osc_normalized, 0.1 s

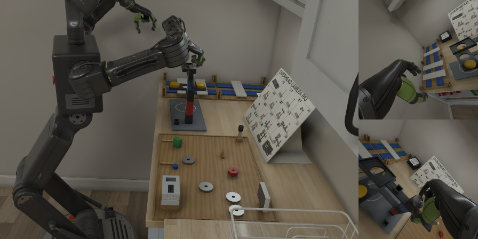R 506 9 1159, 2 -3 -100, 100 5 2, 19, tips 17 23 107, 17 69 108, 6 45 63, -10 43 56, -22 42 51. L 372 379 1247, 17 2 -99, -98 -8 -17, 60, tips 15 -10 124, 24 -84 126, 6 -85 126, -10 -40 66, -21 -39 59. Base. Camera 5 -1378 1667, 28 84 -46, 96 -28 5

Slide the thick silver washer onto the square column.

[0.000, 0.003, 0.007, 0.000, 0.000, 0.000, 0.93, 0.000, 0.000, 0.000, 0.000, 0.000, 0.000, 0.000, 0.000, 0.000, 0.000, 0.000, 0.000, 0.000, 0.000, 0.000, 0.000, 0.000, 0.000, 0.000, 0.000, 0.000, -0.24, 0.000, 0.000, 0.000, 0.000, 0.000, 0.000, 0.000, 0.000, 0.000, 0.000, 0.000, 0.000, 0.000, 0.000, 0.000, 0.000, 0.000, 0.000]
